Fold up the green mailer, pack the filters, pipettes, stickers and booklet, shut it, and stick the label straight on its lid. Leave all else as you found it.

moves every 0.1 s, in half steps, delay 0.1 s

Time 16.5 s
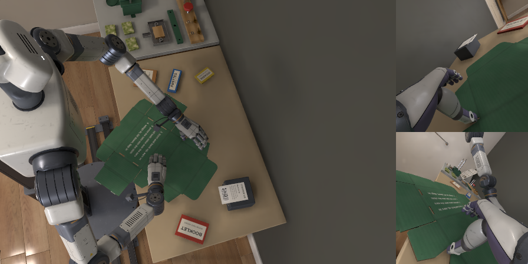C567 R485868357500590543499457590091t518494625i521600625m504599625r488600622l472600605e439803259 L525869392528594480424535556089t518505624i521401625m504401625r488400622l472400605e439791456

R589506519492522500500t495497499 L434506560500508502500t496505499
R579506527492520500500t494499499 L428504549500510500500
R563506530492516500500 L427504535500514500500t498504499
R547504530496512500500t494503500 L433504524500514500500
R533502527498508500500t495504500 L439504516500514500500
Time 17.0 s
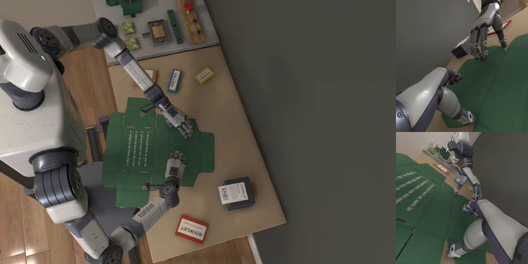C567 R505869362505594535515465592095t516489623i521600625m504599625r488600622l472600605e449804266 L508869404526594477430534562091t514506624i521401625m504401625r488400622l472400605e430784470

R523502523498506498500t496505501 L446504508500512500500
R513502520500504498500t497505501 L454504504500510500500t502504499
R508502512 L464504501500508500500t503503499
R504502506t499505501 Lt504503500
Rt500505501 Lt505503500
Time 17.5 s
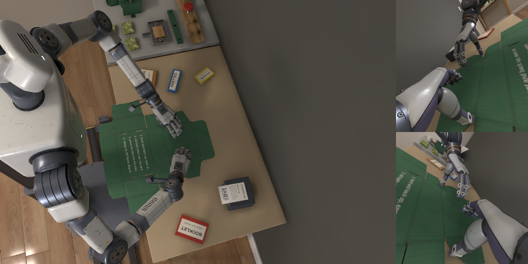C567 R509870366507594533519466592092t512492624i521600625m504599625r488600622l472600605e453806271 L497870405524594476436534569091t512506624i521401625m504401625r488400622l472400605e425780476

Rt501505501 L498502502
Lt505503500
Rt502505501 Lt505502500
L496504500
Rt502504501 L492504500498502500500t505502499
R500500500t503504501 L486502503
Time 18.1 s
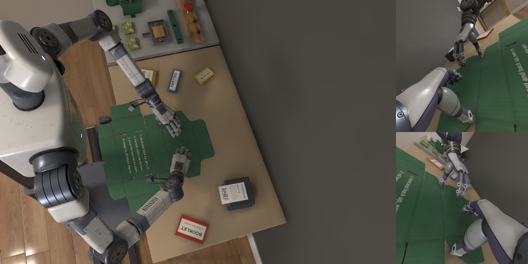C567 R509870366507594533518466592090t513495624i521600625m504599625r488600622l472600605e453806271 L497869405524594476436534569091t514506625i521401625m504401625r488400622l472400605e425780476

R506498490502502500500t503503501 L487500518
R513488480t503502501 L493490528
R513456480t501499500 L497458526500498500500
R508430488t499497499 L499430514t499500500
R502446496 L500446504t497498501
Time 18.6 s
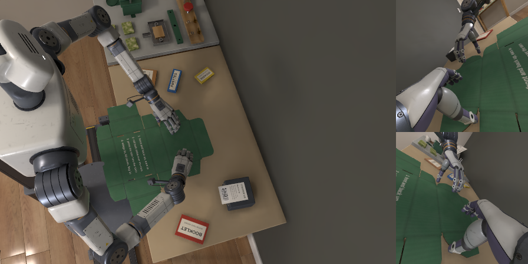C567 R511866364507594533519466592087t516497625i521600625m504599625r488600622l472600605e453804268 L495866410523594475436534569092t519508624i521401625m504401625r488400622l472400605e423776480

L500478500
hold
Lt499499500
R500500500
B500497504
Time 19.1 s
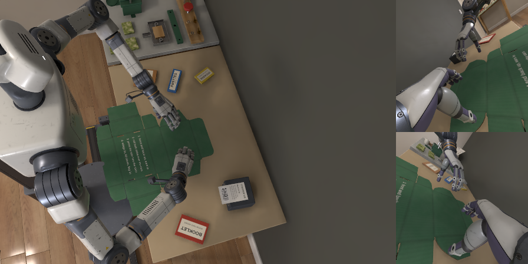C567 R512859363507594534519466592090t515495624i521600625m504599625r488600622l472600605e454803265 L495859410523594475436534569090t516506625i521401625m504401625r488400622l472400605e422771483

L498500500 B500490516
B500484527
B500484526
B500491514
hold
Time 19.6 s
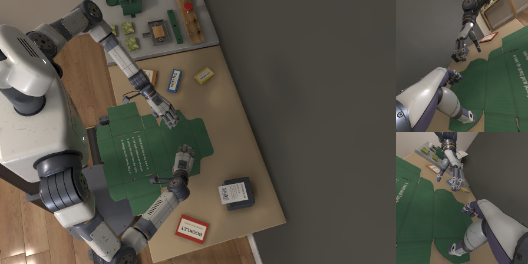C567 R512859365505594534513466593090t515495624i521600625m504599625r488600622l472600605e461802263 L492859411525594477432534565090t515506624i521401625m504401625r488400622l472400605e416771479

hold
hold
hold
hold
hold
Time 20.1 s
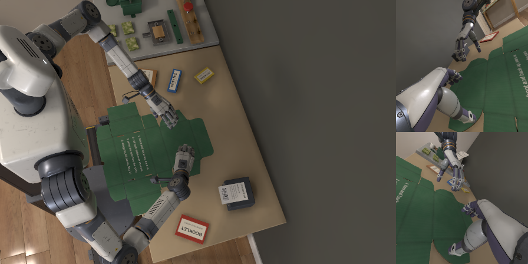C567 R512859365505594534513466593090t515495624i521600625m504599625r488600622l472600605e462802263 L492859411525594477432534564090t515506624i521401625m504401625r488400622l472400605e415771479

hold
hold
hold
Rt517504501i501507498m500503500r500501500
Rt545534496i502521492m500514498r499509498l499502499
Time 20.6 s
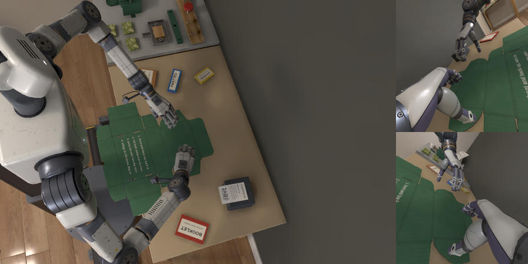C567 R512859365505594534513466593090t515495624i521600625m504599625r488600622l472600605e462802263 L492859411525594477432534564090t515506624i521401625m504401625r488400622l472400605e415771479

Rt557563480i504532483m500534492r498522493l496506497
Rt538583460i505534475m500542484r496533485l492517488
Rt499577455m500535481r496532480l491518485
Rm500517488r497517488l492517483
Rt482522486i500504496m500509491r499509492l496508490
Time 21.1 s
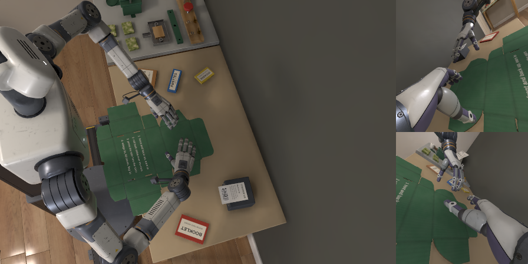C567 R512859365505594534513466593047t576580589i526640601m504645611r484634607l464615595e462802263 L492859411525594477432534565090t515506624i521401625m504401625r488400622l472400605e415771478

Rt491508494r499504496
Rt494504498r500504496
L504500504498496502500
L512502510496486508500
L523506523491472516500
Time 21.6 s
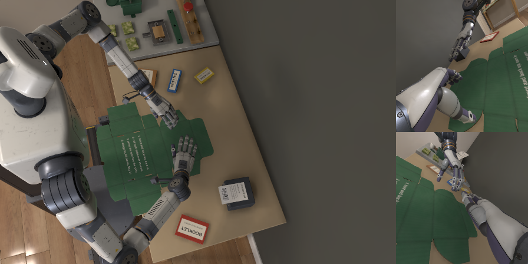C567 R512859365505594534513466593030t556604574i526644597m504654602r483644598l461621588e462802263 L492859411525594476431534564090t515506624i521401625m504401625r488400622l472400605e415771478

L533508533485456525500
L536510545479444533500
L534512553470432541500
L528516561462422549500e479530485
L518518563454414554500e473536483
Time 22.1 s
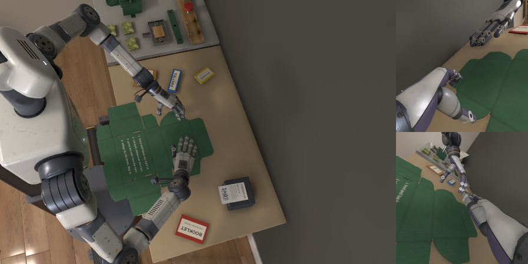C567 R512859365505594534513466593030t556604574i526644597m504654602r483644598l461621588e462802263 L500861420512594469405520524090t515506624i521401625m504401625r488400622l472400605e414775477

L504516558446412558500e471534483
L492512552440412560500e471532483
L482508543434414562500e469530481
L477500535430420559500e469530481
L475490525428426555500e471526483
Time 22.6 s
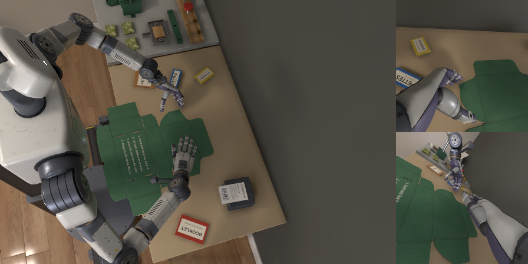C567 R512859365505594534513466593030t556604574i526644597m504654602r483644598l461621588e462802263 L500864433504571430421460454090t515506624i521401625m504401625r488400622l472400605e406783472

L475482519428434549500e471522485
L477476517432444544500e473518485
L479472515439456536500e476516487
L484472513449466526500e480512489
L488476510461476519500e484510491
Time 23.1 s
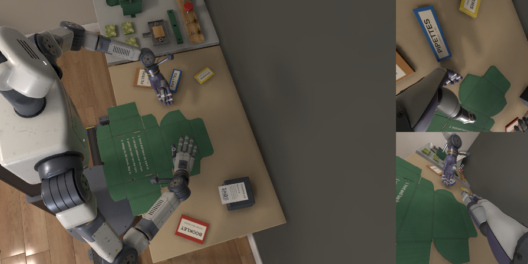C567 R512859365505594534513466593030t556604574i526644597m504654602r483644598l461621588e462802263 L495858438529526408477409467090t515506624i521401625m504401625r488400622l472400605e398788469

L494484508476484511500e490506494
L498492504488492506500
hold
hold
R460512503502504500500 L500504500t500494500i500506500m500506500r500506500l500502501
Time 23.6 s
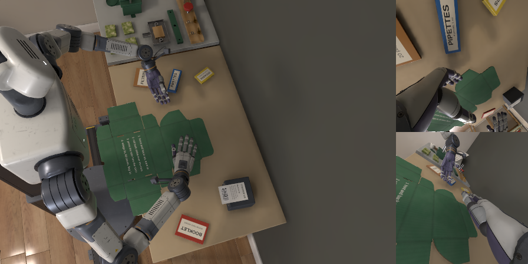C567 R512859365505594534513466593030t556604574i526644597m504654602r483644598l461621588e462802263 L493853439540511409490402484090t515506624i521401625m504401625r488400622l472400605e396790467

R418524505504508498500 L500508500t500488500i500513500m500512500r500512500l501507503
R394530504506510498500 L498510498t500489500i500512500m500512500r500512500l501507503
R396528504508512498500 L498510500t500489500i500512500m500512500r500512500l500508503
R398528506508512498500 L500510500t500489500i500510500m500512500r500511500l500510502
R400530506506510498500 L502510500t500491500i500505500m500505500r500505500
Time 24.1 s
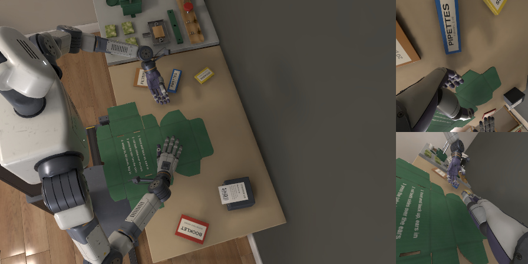C567 R494864366508592537519462590030t555604574i526644597m504654602r483644598l461621588e447805260 L493855439540511409490402484064t515493625i521415625m504414625r488414622l473408608e397791466

R400530506506510498500 L500510500t500497500i500504500m500504500r500504500l500505500
R398530506506510498500 L500510500t500498500m500502500l500504500
R396530504506510498500 L498510500t500496500i500503500l500504500
R400532504506510498500 L500510500t499498500i500501500
R410538505506510500500 L500512500t500494499i500504499m500502499
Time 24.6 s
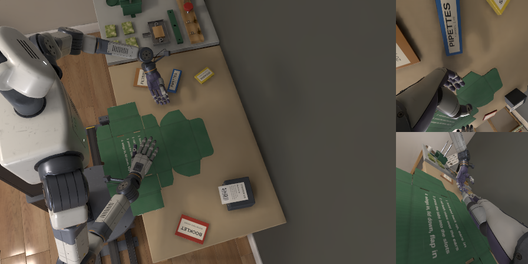C567 R467872368514590542527456586030t555604574i526644597m504654602r483644598l461621588e426805259 L493858439540511409490402484047t515484625i521423625m504422625r488422622l473419609e397792465

R422546505504508500500 L502512500t500501500i500499500m499500500
R450558502502504500500 L500510500i500499500m500499500
R478564501 L500508500m500499500
R498544500500500500500 L500506500
R502516500
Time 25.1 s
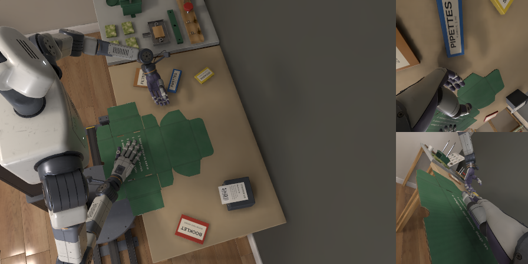C567 R450885369517588544531453582030t555604574i526644597m504654602r483644598l461621588e428806262 L493860439540511409490402484046t515483625i521423625m504422625r488422622l473420609e398793464

hold
hold
hold
R500512500
R500522502
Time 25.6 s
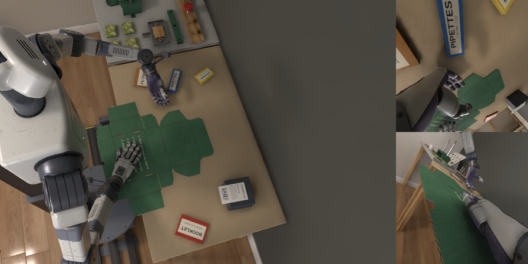C567 R451887369517588544532453582030t555604574i526644597m504654602r483644598l461621588e430807262 L493861439540511409490402484046t515484625i521423625m504422625r488422622l473420609e399793464

R502522504502500496500
R504516504502500490500
R504510502505500486500
R506506502505500482500 L500500502
R508506502507500480500 L500500502498502500500
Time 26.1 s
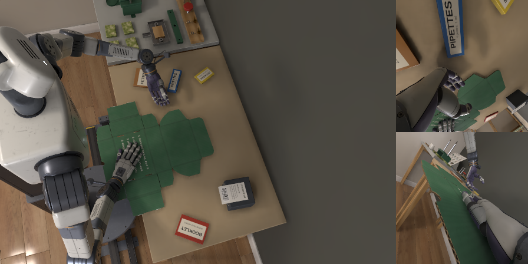C567 R451891370522586546529450581030t555604574i526644597m504654602r483644598l461621588e433809266 L493861439540511409490402484046t515484625i521423625m504422625r488422622l473420609e399793464

R508506502507500480500l499502496
R508506502505500480500e509508516 L502500500500500500500
R508506502505500482500l499502496 L502500498
R506506502502500488500l499502496 L507500478
Rt501500501l499502496 L514500458
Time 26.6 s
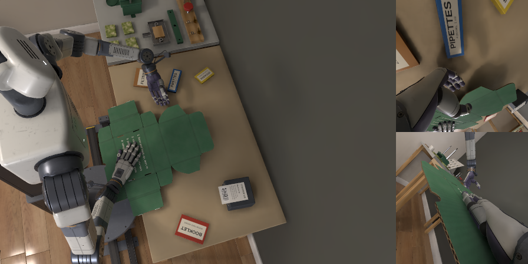C567 R454892371536579550519441579029t555604574i526644597m504654602r483644598l460622587e435810269 L494860439539510409489402484046t515484625i521423625m504422625r488422622l473420609e399793464

Rl499502496 L518502447
Rl500501496 L518500445
Rt500500501l500502495 L518500445
R502502500i501500500l500501498 L518500449
R500502498494502510500l500499502 L511500470
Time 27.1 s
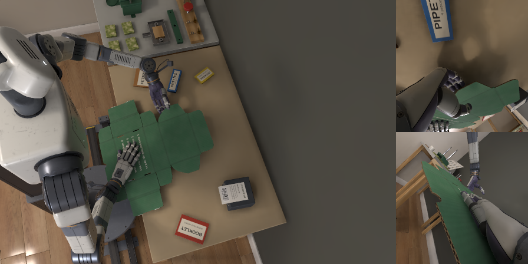C567 R454892371538578550518440578031t557603574i526644597m504654601r483645597l460623584e435810270 L497861426539510409490402484046t515484625i521423625m504422625r488422622l473420609e400796461

R494500494487502518500 L504500488
R492500494485502519500t499500500m500499501r499500501l500499502 L500500500
R492500494485502521500 L498498500500502498500
R492500494483502521500 L490488500503506484500
R492500494481500519500r500497503 L482478497505510470500
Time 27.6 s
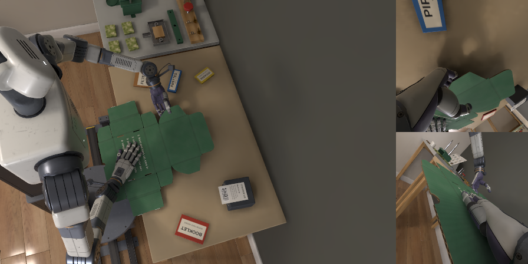C567 R452891370527586544527450582031t555604574i527645595m504655600r482646596l460623585e431809266 L499860422539510408489402484046t515484625i521423625m504422625r488421622l473420609e401796460

R492500494481500519500i499498502m501497504r500496504 L476470497507512462500r500501500
R494502494479500519500r499497503 L476468497509512460500m500501501
R496514492481500517500m501496505 L474470497509512460500r500502500
R496524490484500513500i500497503m501495506r500496504 L474472495511514462500m500502500
R498526492486500509500r500495505l501500500 L474474493513514464500m500503500r500503499
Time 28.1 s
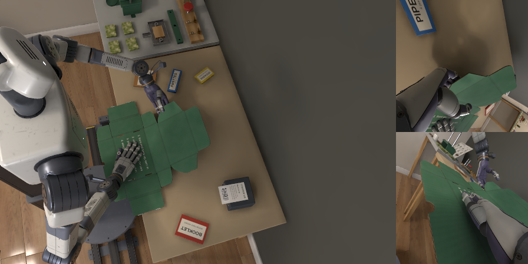C567 R450890369515593533533464587033t555604575i527646594m504657598r482648594l460623585e414807268 L493853421532505405457412481047t515484625i521422625m504421626r488420622l473420609e390797459

Rt501500500i500496504r500495506 L474472493517514465500m500503499
Ri499494507m500493509r500494508 L470474493517514465500m500503499r500503499e460494499
R498522494t499500500i499493508m500492510r499493509l500498502 L468474493517514465500m500503499
Rt500500501i499492509r499493508 L464476491519512467500
Ri499492510m500491511r499492509 L460478489523510467500r500502500
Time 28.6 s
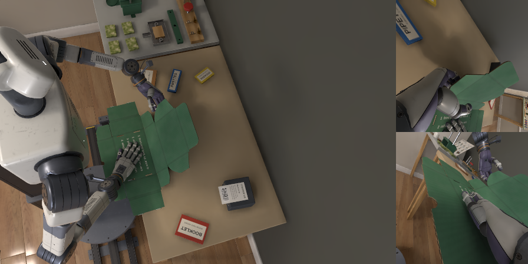C567 R450890368513594531534466588033t555604574i527647592m505658596r482649593l460624584e411807269 L485847419522511403429434477047t515484625i521422625m504422626r488422621l473420609e379796458

Ri499491510m500490512r499492510l500498502 L458478488525508467500i500502500m500503499
Ri499491510m500489512r499492510l500498502 L456480486523508467500
Ri499491510m500489513r500491510l500498502 L454484486523506467500
Ri499491510m500488513r500492509l500498503 L454488486523504467500
Ri499491511m500487514l500499502 L451492484523504467500r500500501
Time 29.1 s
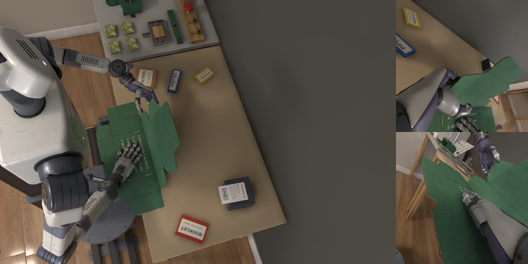C567 R450890368513594532534466587032t555604575i527646593m504657598r482647595l460623585e411807269 L474842416520525405411465472046t515484625i521423625m504423625r488423621l473420609e365794454

Ri499491511m500485515r500491509 L453496484521504469500
Ri499491510m500485515 L470498491513502480500r500499500
Ri499492509r500490510 L490500498504500492500
Rm500485515r500490510
Ri500491509m500484515 L502502500
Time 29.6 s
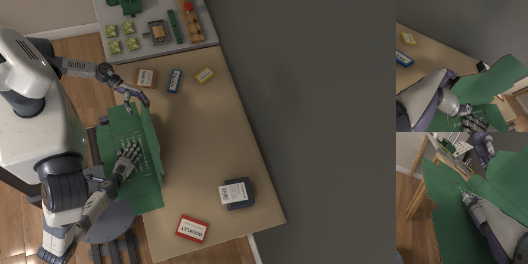C567 R450889369513594532534465587031t555604575i527645595m504655599r482646596l460622586e412807269 L465841414525534409405489470046t515484625i521423625m504423625r487423622l473420609e354794444

Rr500490510 Lm501502500
Rm500483515r500490510
Ri499490510m500483515r500490510 L488500496504500492500m500501500
Rl501500499 L468502489515500479500
Rm500485515r500490510l500501499 L453506482521500469500
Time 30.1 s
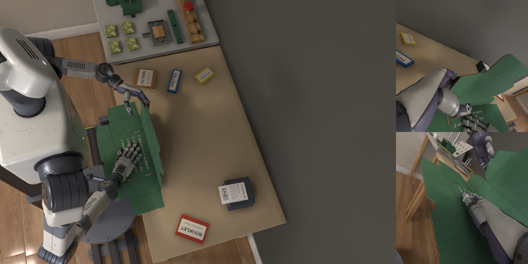C567 R450889369513594532534465587030t555604575i527644596m504654600r482645597l460622587e412807269 L463841413526535410405493470046t515484625i521423625m504423625r487422622l473420609e350795439

Rr500490510 L445510480523500465500
Rm500484515 L445516482521500465500
Rm500483516l500500499 L447520482521498465500
Ri499490510 L449526482521498465500
Rm500482517r500490511l500500499 L451530482519498465500
